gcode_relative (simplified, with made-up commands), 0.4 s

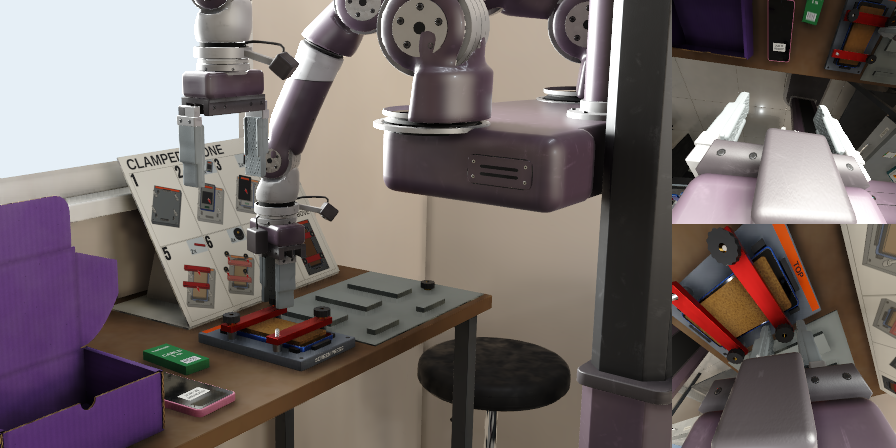R 466 15 53, 0 0 -100, 96 -29 0, 35. L 311 270 303, 0 0 -100, 0 -100 0, 94. Base. Camera -544 1087 497, 62 -75 -22, -77 -64 0

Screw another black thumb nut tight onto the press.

T1 G91 G1 X0.6 Y0.3 Z0.0 A0.1 B0.2 C38.5 S17.0
